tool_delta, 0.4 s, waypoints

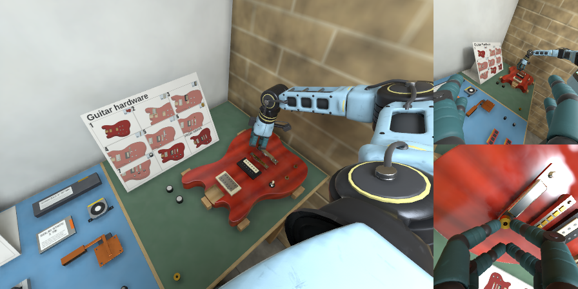R 153 585 514, -12 99 2, -17 0 -99, 11, tips 18 -14 130, 19 13 130, -19 7 127, -19 -7 128. L -470 305 -61, 51 14 85, 82 -37 -44, 112, tips 19 66 131, 19 -66 131, -19 -66 131, -19 66 131. Base. Head -38 49. Camera 664, 0 75 66, 100 0 0

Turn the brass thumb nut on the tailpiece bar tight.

R510484500515500628489t500504499i501495499m500500501r500499501 L500500500500500500500 B500500500
